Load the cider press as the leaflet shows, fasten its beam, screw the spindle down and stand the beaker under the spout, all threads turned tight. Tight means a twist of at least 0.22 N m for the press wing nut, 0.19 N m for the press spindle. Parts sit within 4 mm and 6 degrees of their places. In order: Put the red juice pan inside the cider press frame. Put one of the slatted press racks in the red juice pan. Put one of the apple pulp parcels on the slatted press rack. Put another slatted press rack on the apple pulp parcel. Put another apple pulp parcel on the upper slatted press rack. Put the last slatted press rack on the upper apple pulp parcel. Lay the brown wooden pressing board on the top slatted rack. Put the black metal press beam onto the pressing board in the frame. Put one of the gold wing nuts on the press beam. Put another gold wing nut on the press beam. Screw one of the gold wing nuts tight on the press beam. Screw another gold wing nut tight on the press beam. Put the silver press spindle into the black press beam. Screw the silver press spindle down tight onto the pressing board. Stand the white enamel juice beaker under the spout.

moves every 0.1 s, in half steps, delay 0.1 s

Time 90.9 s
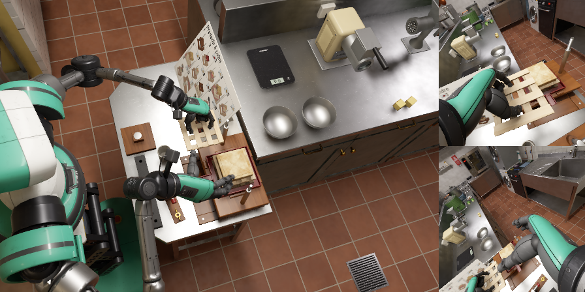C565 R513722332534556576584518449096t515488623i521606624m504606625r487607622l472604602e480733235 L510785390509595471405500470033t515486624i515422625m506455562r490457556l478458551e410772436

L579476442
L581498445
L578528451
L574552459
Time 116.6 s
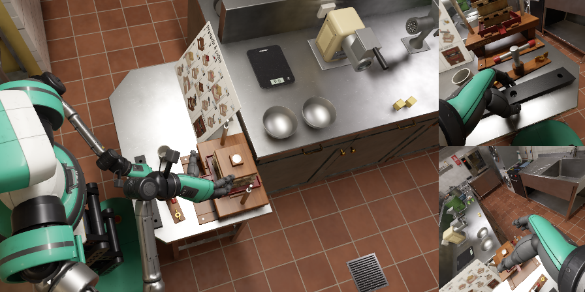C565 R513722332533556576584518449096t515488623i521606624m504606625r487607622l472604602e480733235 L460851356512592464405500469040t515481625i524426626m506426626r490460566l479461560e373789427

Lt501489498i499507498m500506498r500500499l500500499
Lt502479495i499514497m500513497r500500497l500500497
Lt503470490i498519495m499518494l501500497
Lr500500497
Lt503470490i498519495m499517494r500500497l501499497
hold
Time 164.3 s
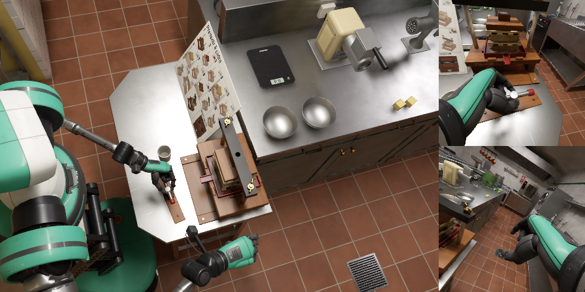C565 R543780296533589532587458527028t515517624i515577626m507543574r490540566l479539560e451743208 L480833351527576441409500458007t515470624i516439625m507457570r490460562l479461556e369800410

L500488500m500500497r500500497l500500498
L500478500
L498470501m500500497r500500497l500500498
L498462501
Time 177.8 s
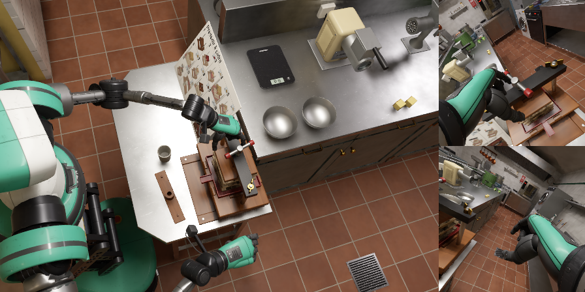C565 R543780296533589532587458527028t515517624i515577626m507543574r490540566l479539560e451743209 L534782372511597480402508484056t515503624i514407626m507457574r490460566l479461560e435774415

L494500447
L482500462i501498499
L480500477
L481500481i503504501
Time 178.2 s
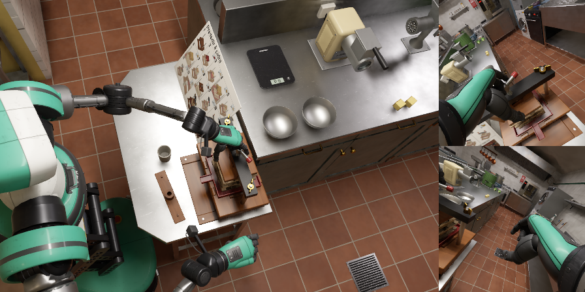C565 R543780296533589532587458528028t515517624i515577626m507543574r490540566l479539560e451743209 L533782364512597481402509483060t515503624i512398624m507457574r490460566l479461560e438774410

L482498483i504508502
Li505511503
Li505514504
L491496489i506517505
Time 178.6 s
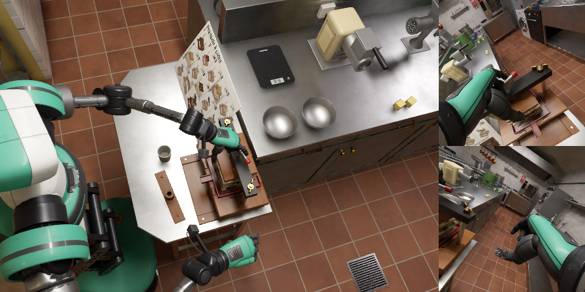C565 R543780297533589532587458528028t515517624i515577626m507543574r490540566l479539560e451743209 L532782363512597481402508482062t515502624i512394622m507457574r490460566l479461560e437775410

Li506518505
Li506520505
Li505522505
Li505523504
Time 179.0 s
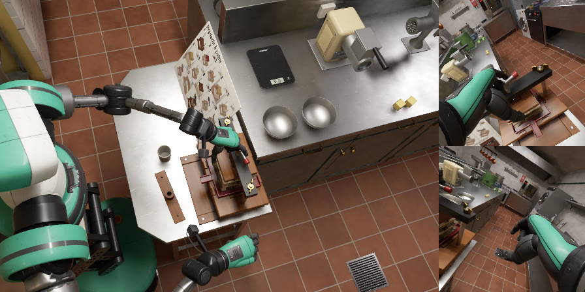C565 R543780297533589532587458528028t515517624i515577626m507543574r490540566l479539560e451743208 L532782363512597481402509482061t515502624i514395623m507457574r490460566l479461560e437775410

Li505524504
Li504524504
Li504524503
Li504524503
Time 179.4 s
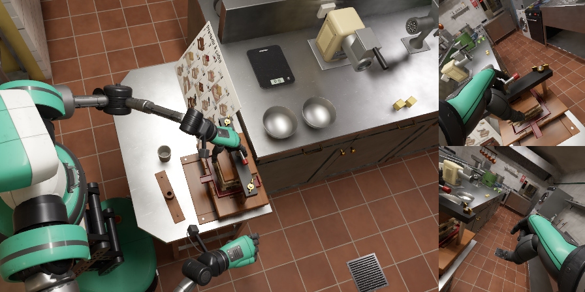C565 R543780297533589532587458528028t515517624i515577626m507543574r490540566l479539560e451743208 L532782363512597481402509482059t515502624i515399625m507457574r490460566l479461560e437775410

Li503525502
hold
Li503525502
L484498487i503525502
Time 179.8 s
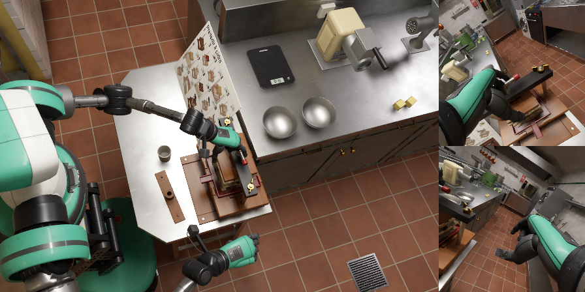C565 R544780297532589532587458528028t515517624i515577626m507543574r490540566l479539560e451743208 L532782363512597481402509482058t515503624i516402625m507457574r490460566l479461560e437775410

Li503525502
Li503526502
hold
Li503527502
hold
L487498487i503528502
L499498498
L512496511i502528502
L514494525
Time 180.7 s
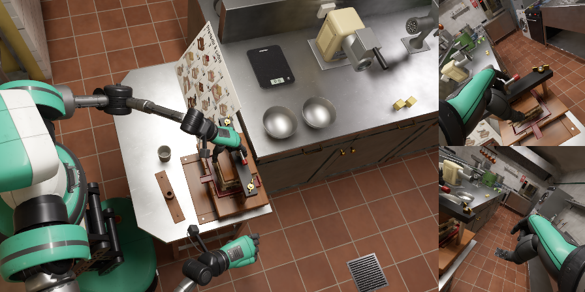C565 R544780297532589532587458528028t515517624i515577626m507543574r490540566l479539560e451743208 L533782364512597481402509482057t515503624i516405626m507457574r490460566l479461560e437774410

L508490531
L501480531i500513499
L495468522i499507499
L494462513i499502499
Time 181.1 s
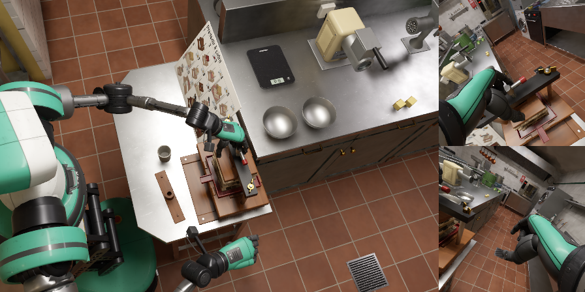C565 R543780296533589532587458527028t515517624i515577626m507543574r490540566l479539560e451743208 L536780368512597481402508484049t515503624i518420627m507457574r490460566l479461560e438772411

L495462508i499499500
L493460504i498497500
L497464502i498488499e509478506
L501474502i498486499
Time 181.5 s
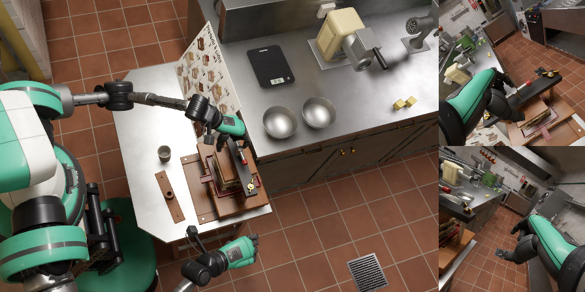C565 R543780296533589532587458527028t515517624i515577626m507543574r490540566l479539560e451743209 L535773370512597481402509484050t515503624i517419627m507457574r490460566l479461560e440769412

Li499489499
Li500494499
hold
hold
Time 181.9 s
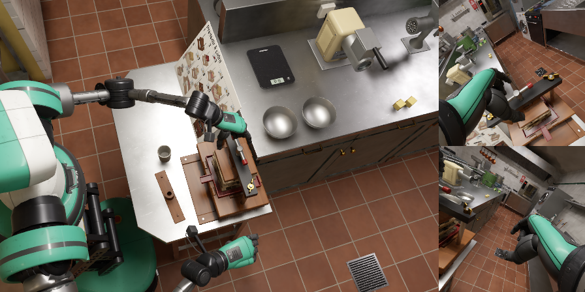C565 R543780296533589532587458527028t515517624i515577626m507543574r490540566l479539560e451743209 L535770370512597481402509484057t515503624i515405626m507457574r490460566l479461560e441767412

Li500499500m500500501
Lt500502500i502497500m499499512
Lt500506500i505493500m498490532
Lt500508499i506493499m499462547
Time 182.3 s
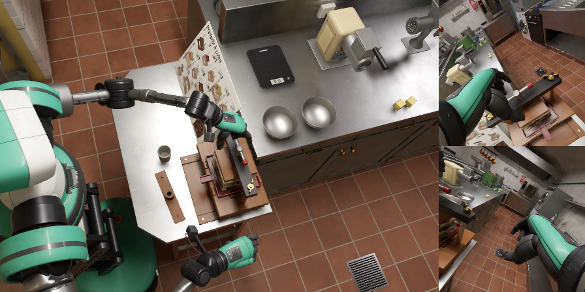C565 R543780296533589532587458527028t515517624i515577626m507543574r490540566l479539560e451743208 L535770370512597481402509484058t515503624i515403625m506457577r490460566l479461560e441767412

Lt500507499i507494499m500440538
Lm501455520
Lm502473502
Lm501489499
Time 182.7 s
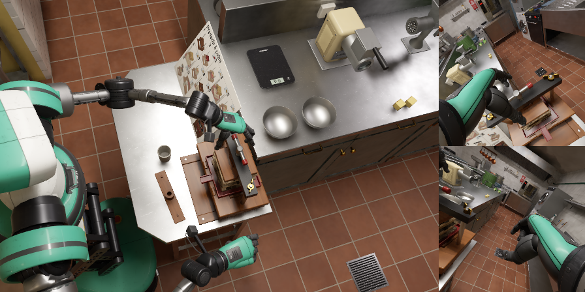C565 R543780296533589532587458527028t515517624i515577626m507543574r490540566l479539560e451743208 L535770370512597481402509484096t515511623i523394624m505405626r490460566l479461560e441767412

hold
hold
hold
Lm500499500
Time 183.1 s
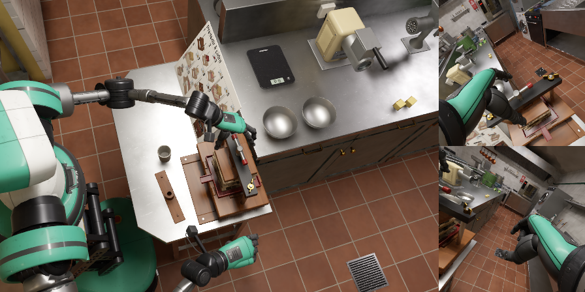C565 R543780296533589532587458527028t515517624i515577626m507543574r490540566l479539560e451743208 L535770370512597481402509484096t515512623i524394624m506394625r490460566l479461560e441767412

L492500503499498498500
L478502507497492495500
L460506516492484491500t500490501i500505501m500506500
L443512523489476486500t500484501i500511501m500512500
L432518528486472483500t500485501i500512501m500512500
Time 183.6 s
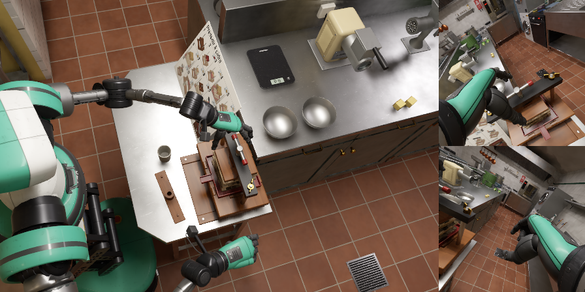C565 R543780296533589532587458527028t515517624i515577626m507543574r490540566l479539560e451743208 L532771371516596479403512478096t515510624i524396625m506395625r490460566l479461560e437771415

L425524527485470481500t500495500i500511500m500512500
L425528527484470482500t500497500i500504500m500505500
L424532526484470482500i500504500m500505500
L424536526484470482500t500494500i500499500m500501500
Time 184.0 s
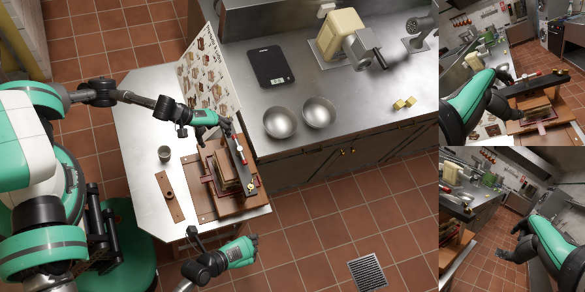C565 R543780296533589532587458528028t515517624i515577626m507543574r490540566l479539560e451743208 L518775376533591474412520457072t515497624i524410626m506409625r490460566l479461560e421782421

L425540525484470482500t500491500i500502500m500502500r500499498l500499498
L429544523483468485500t500499500i500499500r500499500l500499500
L432548520481468486500t500503500i500502500
L434552519481468486500r500500501l500500501e401522495
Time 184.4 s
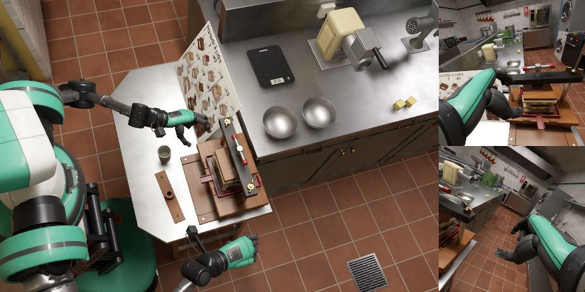C565 R543780296533589532587458527028t515517624i515577626m507543574r490540566l479539560e451743208 L503782381550582473426524437064t515490624i524410626m506411625r490459565l479460559e400790424

L438558519482468488500e404516491
L442562517482466490500e413516480
L446566516483464492500e421516470
L449572514484464494500e429514465
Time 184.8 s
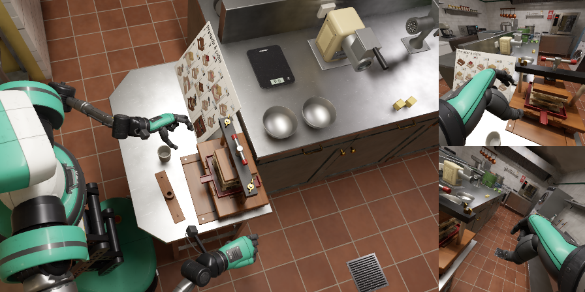C565 R543780296533589532587458528028t515517624i515577626m507543574r490540566l479539560e451743208 L491793385563574476445521419068t515494624i524412626m506411625r490459566l478460560e381794422

L454576513486464497500e439514461
L458580513486464500500e450516456
L463584512486462500500e461518451
L466586510487462502500e470518450
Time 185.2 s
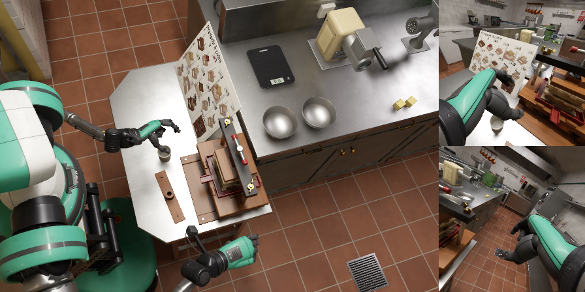C565 R543780296533589532587458527028t515517624i515577626m507543574r490540566l479539560e451743208 L482807389570570485467513406068t515494624i524412626m506412625r490459566l478460560e368797414

L470586510488462500500e480518447
L476580511491464501500e488518448
L480576510491466501500e494518451
L485560507493472500500e500514460
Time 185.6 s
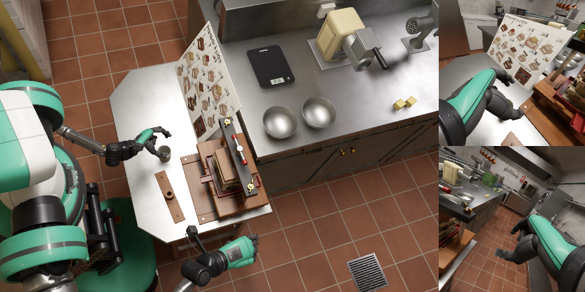C565 R543780296533589532587458527028t515517624i515577626m507543574r490540566l479539560e451743208 L476824391572569498493504400068t515494624i524412626m506412625r490459566l478460560e363800404

L489544505494478499500e502510470
L493526504496488501500
L498512504498494501500
hold
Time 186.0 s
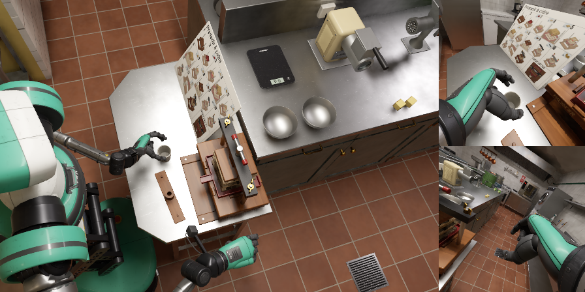C565 R543780296533589532587458527028t515517624i515577626m507543574r490540566l479539560e451743208 L473834393572569506508500400068t515494624i524412626m506412625r490459566l478460560e363803398

hold
hold
hold
L502510499
L502522499
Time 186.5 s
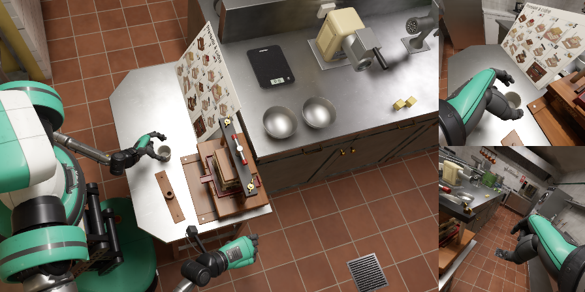C565 R543780296533589532587458527028t515517624i515577626m507543574r490540566l479539560e451743208 L473835393572569507509500400068t515494624i524412626m506412625r490459566l478460560e363803398

L503532498
L502536499
L502532499
L500528500
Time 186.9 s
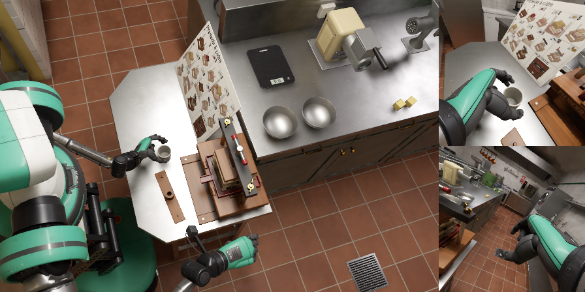C565 R543780296533589532587458527028t515517624i515577626m507543574r490540566l479539560e451743208 L474841393572569507509500400068t515494624i524412626m506412625r490459566l478460560e364803397

L500520500
L500514500
hold
L498502501
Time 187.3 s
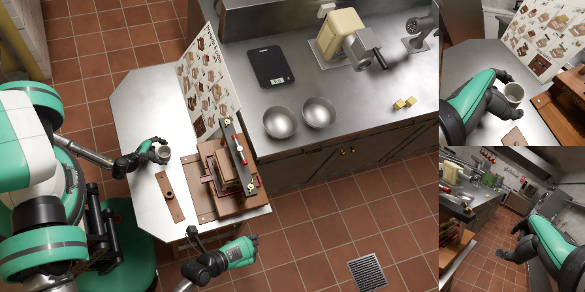C565 R543780296533589532587458527028t515517624i515577626m507543574r490540566l479539560e451743208 L474845392572569507509500400068t515494624i524412626m506412625r490459566l478460560e364803396

hold
Lt500495500i500504500m500505500
hold
Lt500495500i500504500m500505500
Lt500495500i500504500m500505500
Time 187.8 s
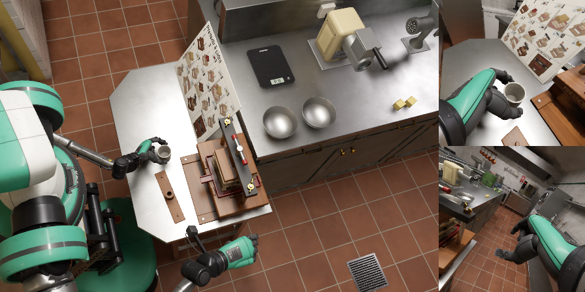C565 R543780296533589532587458527028t515517624i515577626m507543574r490540566l479539560e451743208 L474845393572569507509500400061t515491624i524415626m506415625r490459566l478460560e364803396

Lt500496500i500504500m500505500
Lt500496500i500505500m500505500
Lt500496500i500505500m500505500
Lt500496500i500505500m500505500
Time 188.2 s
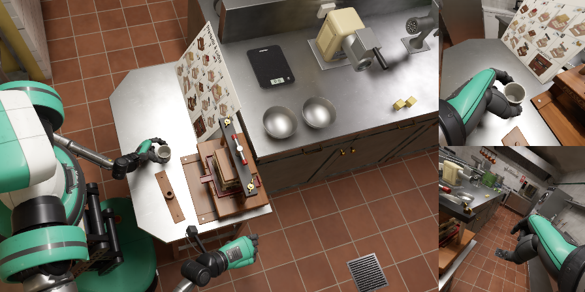C565 R543780296533589532587458527028t515517624i515577626m507543574r490540566l479539560e451743208 L474845393572569507509500400051t515486624i524420626m506421625r490459566l478460560e364803396

Lt500501500i500505500m500499500
Lt500499500i500501500m500501500
Lt500493499i499503499m500503499r500500499l500500499
Lt500486498i499505499m500506498r500500497l500500497
Lt501484498i499507499m500507498l501500497
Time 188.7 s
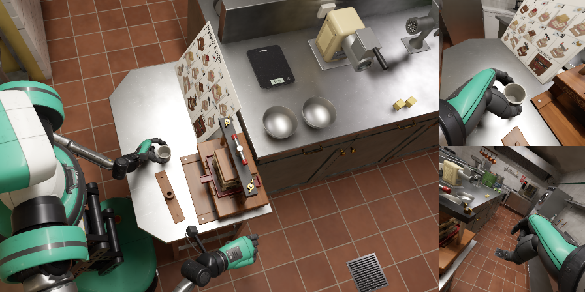C565 R543780296533589532587458527028t515517624i515577626m507543574r490540566l479539560e451743208 L474845393572569507509500400049t515486624i524423626m506423625r490459566l478460559e364803396

Lr500500497
Lt501485498i500508499m500508499r500500497l501499498
Ll501500498
L500496500r500500497l500500498
L500494500r500500497l500500498
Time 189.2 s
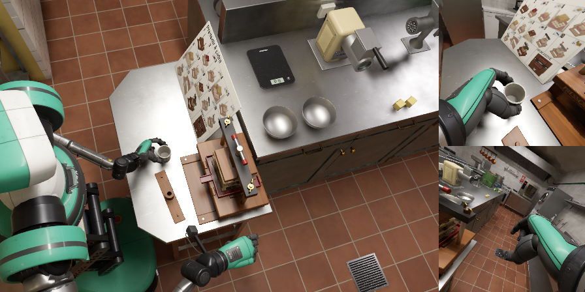C565 R543780296533589532587458527028t515517624i515577626m507543574r490540566l479539560e451743208 L474845393572569507509500400046t515485624i524423625m506423625r490460561l479460555e364803396

L500488500
L500482500r500499497l500499498
L500478500e502498506
L500478500e503498508
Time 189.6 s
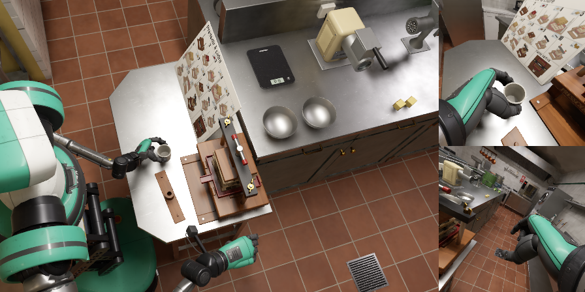C565 R543780296533589532587458527028t515517624i515577626m507543574r490540566l479539560e451743208 L474843393572569507509500400046t515485624i524423625m506423625r490459558l479459553e364803396

L500482500r499499499l500499499
L500490500
hold
Lr500499499l500500499
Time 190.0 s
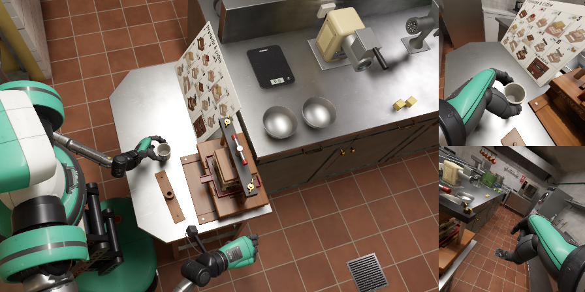C565 R543780296533589532587458527028t515517624i515577626m507543574r490540566l479539560e451743208 L474840393572569507509500400046t515485624i524423625m506423625r490458557l478458552e364803397

hold
L501498497
L507494486
L515490471
L527486449
L538484430498500501500
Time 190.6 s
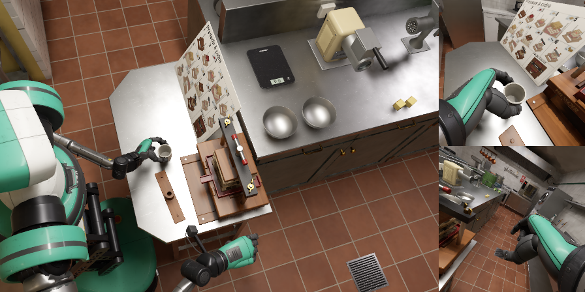C565 R543780296533589532587458527028t515517624i515577626m507543574r490540566l479539560e451743208 L475839390572569507509500400046t515485624i524423625m506423625r490457556l478458551e366804395

L547488415e569520455
L553492408498500501500e583516463
L559500411e585510454
L561506417498500501500e576504441
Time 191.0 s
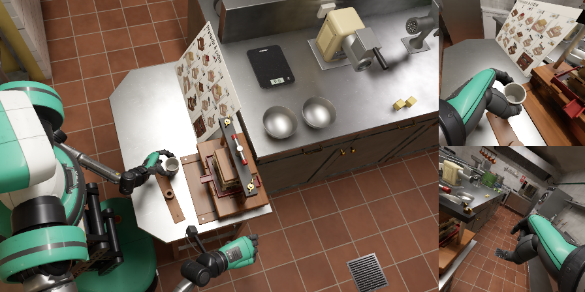C565 R543780296533589532587458527028t515517624i515577626m507543574r490540566l479539560e451743208 L484836374572569506510499400046t515485624i524423625m506423625r490457556l478458551e378808386

L561514432
L559518447
L551518472498502501500e557492482
L541516490e551492505
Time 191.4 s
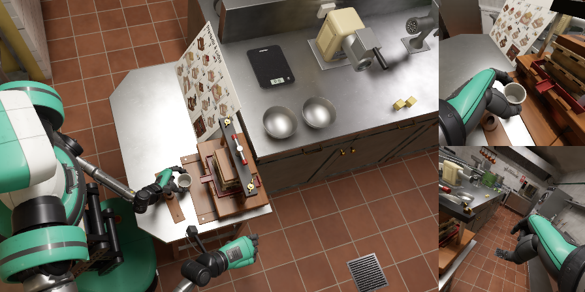C565 R543780296533589532587458527028t515517624i515577626m507543574r490540566l479539560e451743208 L497839360571570507510499400046t515485624i524424625m506424625r490457556l478458551e393808375

L527510501e534494511
L514506503498500501500t502485498e517496504
hold
hold
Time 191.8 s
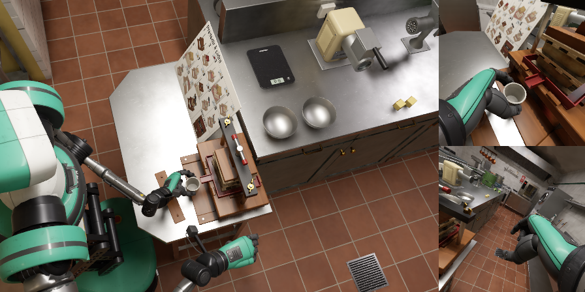C565 R543780296533589532587458527028t515517624i515577626m507543574r490540566l479539560e451743208 L503842358571570506509499400046t515485624i524424625m506424625r490457556l478458551e400806375

L500498500
hold
hold
L507500503
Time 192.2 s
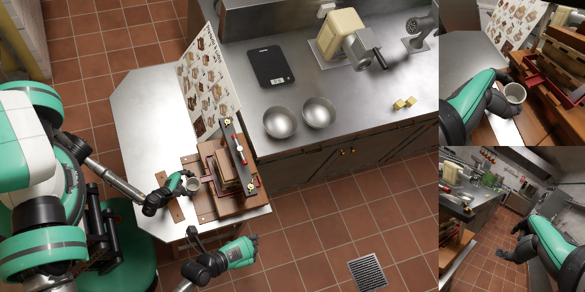C565 R543780296533589532587458527028t515517624i515577626m507543574r490540566l479539560e451743208 L503841358571570506509499400046t516485624i524424625m506424625r490457556l478458551e400806375

L512500504e517498511
L519500507502500499500e527494516
L523502509e527494516
L522502507502500499500e522494507
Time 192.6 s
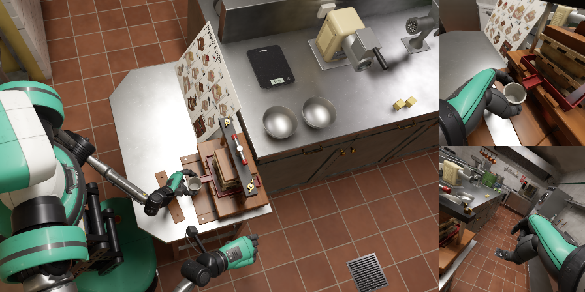C565 R543780296533589532587458527028t515517624i515577626m507543574r490540566l479539560e451743208 L505842359571570506510499400046t516485624i524424625m506424625r490457556l478458551e403806377

L516506506
L509506503
L504506502t501489498i499505499m500506498
Lt500496500i500502500m500502500
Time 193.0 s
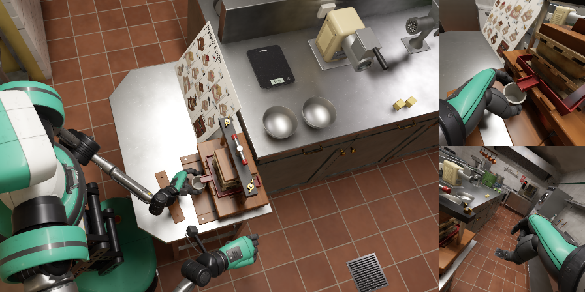C565 R543780296533589532587458527028t515517624i515577626m507543574r490540566l479539560e451743208 L509843360571570507510500400046t516485624i524424625m506424625r490457556l478458551e406805378

Lt500501500i500499500m500499500
Lt500501500i500498500m500498500
Lt500501500i500498500m500498500
Lt500502500i500497500m500497500
Lt500505500i500494500m500494500r500501502l500501501
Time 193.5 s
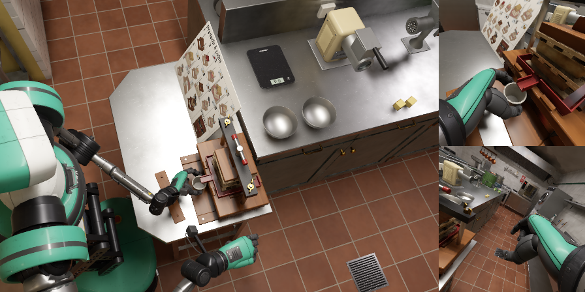C565 R543780296533589532587458527028t515517624i515577626m507543574r490540566l479539560e451743208 L509843360571570507510500400050t516487624i524422625m507422625r490457556l478458551e407805378

Lt500506500i500494500m500493500r500503503
Lt499503500r500502506l501502505
Lr500501504l501501504
L500500500r500500503
